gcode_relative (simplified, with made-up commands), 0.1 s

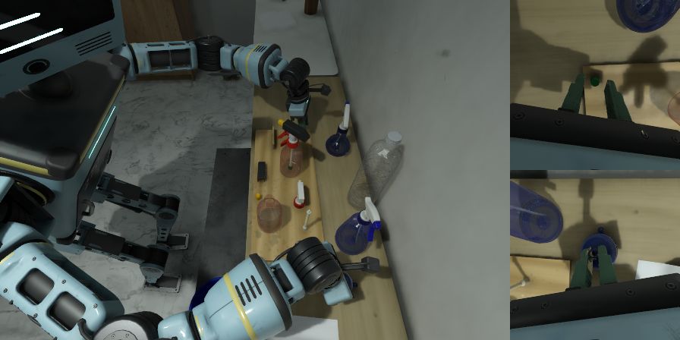R 734 -265 70, 43 12 -89, 27 -96 0, 11. L 690 252 45, 23 -6 -97, -25 -97 0, 31. Base. Camera 571 -426 720, -6 58 -81, 100 3 -5

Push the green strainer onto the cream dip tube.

T1 G91 G1 X0.0 Y0.2 Z-2.5 A0.0 B0.0 C0.0 S8.3
T2 G91 G1 X0.0 Y0.0 Z-4.4
